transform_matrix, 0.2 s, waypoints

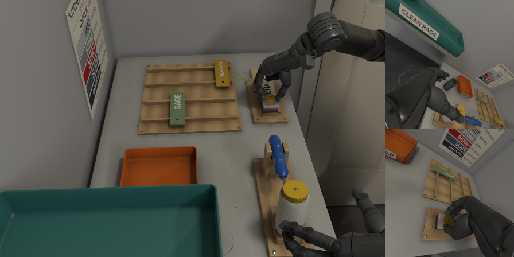R 297 -400 51, 1 0 -100, 72 -70 0, 19, tips 14 31 124, 24 65 125, 6 63 125, -10 43 56, -22 42 51. L 510 78 233, -6 -94 -33, -98 -1 19, 96, tips 15 12 123, 21 -106 124, 4 -106 125, -13 -107 122, -28 -104 102. Base. Camera 809 358 721, -27 -71 -66, -93 38 -3
right matrix: 0.696 0.718 0.011 0.297 0.718 -0.696 0.005 -0.400 0.011 0.005 -1.000 0.051; gripper: 0.019; thumb: 0.014 0.031 0.124; index: 0.024 0.065 0.125; middle: 0.006 0.063 0.125; ring: -0.010 0.043 0.056; little: -0.022 0.042 0.051
left matrix: 0.181 -0.982 -0.060 0.510 -0.340 -0.005 -0.941 0.078 0.923 0.191 -0.334 0.233; gripper: 0.096; thumb: 0.015 0.012 0.123; index: 0.021 -0.106 0.124; middle: 0.004 -0.106 0.125; ring: -0.013 -0.107 0.122; little: -0.028 -0.104 0.102
base: 0.000 0.000 0.000

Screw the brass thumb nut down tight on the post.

right matrix: 0.896 0.444 0.002 0.299 0.444 -0.896 0.002 -0.398 0.003 -0.001 -1.000 0.051; gripper: 0.005; thumb: 0.017 0.045 0.119; index: 0.022 0.057 0.123; middle: 0.006 0.057 0.122; little: -0.022 0.042 0.050
left matrix: 0.182 -0.981 -0.060 0.510 -0.339 -0.005 -0.941 0.078 0.923 0.191 -0.334 0.233
